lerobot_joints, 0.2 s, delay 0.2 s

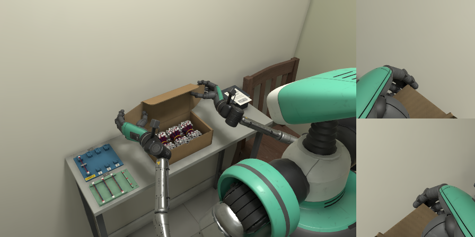R joints 36 23 -41 108 -36 -57 151, 642 -80 1012, 85 53 -4, 53 -85 2, 66, tips 15 6 124, 21 87 125, 4 87 125, -13 88 122, -27 90 109. L joints 22 37 -20 114 -22 -42 145, 635 226 1014, 85 -52 -5, -52 -85 -2, 66, tips 15 -6 124, 21 -88 125, 4 -87 125, -12 -88 121, -27 -88 110. Torso joints 225. Base. Camera -170 584 1731, 62 -44 -65, -56 -83 2
{"right_j1.pos": 35.6, "right_j2.pos": 23.2, "right_j3.pos": -40.9, "right_j4.pos": 108.2, "right_j5.pos": -35.9, "right_j6.pos": -56.7, "right_j7.pos": 150.8, "right_grip.pos": 69, "right_thumb_x.pos": 15.1, "right_thumb_y.pos": 6.3, "right_thumb_z.pos": 124.4, "right_index_x.pos": 20.7, "right_index_y.pos": 87.4, "right_index_z.pos": 125.5, "right_middle_x.pos": 3.9, "right_middle_y.pos": 87.1, "right_middle_z.pos": 125.2, "right_ring_x.pos": -12.8, "right_ring_y.pos": 87.7, "right_ring_z.pos": 121.9, "right_little_x.pos": -27.3, "right_little_y.pos": 90.1, "right_little_z.pos": 108.7, "left_j1.pos": 21.8, "left_j2.pos": 36.7, "left_j3.pos": -19.6, "left_j4.pos": 114.4, "left_j5.pos": -21.9, "left_j6.pos": -42.4, "left_j7.pos": 144.9, "left_grip.pos": 69, "left_thumb_x.pos": 15.0, "left_thumb_y.pos": -6.3, "left_thumb_z.pos": 124.0, "left_index_x.pos": 21.1, "left_index_y.pos": -87.6, "left_index_z.pos": 124.9, "left_middle_x.pos": 4.1, "left_middle_y.pos": -87.5, "left_middle_z.pos": 125.2, "left_ring_x.pos": -12.4, "left_ring_y.pos": -88.1, "left_ring_z.pos": 121.5, "left_little_x.pos": -26.7, "left_little_y.pos": -87.7, "left_little_z.pos": 109.6, "t1.pos": 225.4, "forward.pos": 0.0, "left.pos": 0.0, "turn_left.pos": 0.0}

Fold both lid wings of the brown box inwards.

{"right_j1.pos": 36.2, "right_j2.pos": 11.0, "right_j3.pos": -46.6, "right_j4.pos": 101.7, "right_j5.pos": -56.3, "right_j6.pos": -76.0, "right_j7.pos": 157.2, "right_grip.pos": 74, "right_thumb_x.pos": 15.1, "right_thumb_y.pos": 3.3, "right_thumb_z.pos": 124.4, "right_index_x.pos": 20.7, "right_index_y.pos": 89.6, "right_index_z.pos": 125.5, "right_middle_x.pos": 3.9, "right_middle_y.pos": 90.1, "right_middle_z.pos": 125.2, "right_ring_x.pos": -12.8, "right_ring_y.pos": 90.7, "right_ring_z.pos": 121.9, "right_little_x.pos": -27.3, "right_little_y.pos": 90.2, "right_little_z.pos": 108.7, "left_j1.pos": 20.5, "left_j2.pos": 20.6, "left_j3.pos": -23.5, "left_j4.pos": 114.8, "left_j5.pos": -48.5, "left_j6.pos": -59.1, "left_j7.pos": 150.0, "left_grip.pos": 74, "left_thumb_x.pos": 15.0, "left_thumb_y.pos": -3.3, "left_thumb_z.pos": 124.0, "left_index_x.pos": 21.1, "left_index_y.pos": -89.6, "left_index_z.pos": 124.9, "left_middle_x.pos": 4.1, "left_middle_y.pos": -89.5, "left_middle_z.pos": 125.2, "left_ring_x.pos": -12.4, "left_ring_y.pos": -90.1, "left_ring_z.pos": 121.5, "left_little_x.pos": -27.8, "left_little_y.pos": -92.3, "left_little_z.pos": 108.1, "t1.pos": 225.7, "forward.pos": 0.0, "left.pos": 0.0, "turn_left.pos": 0.0}
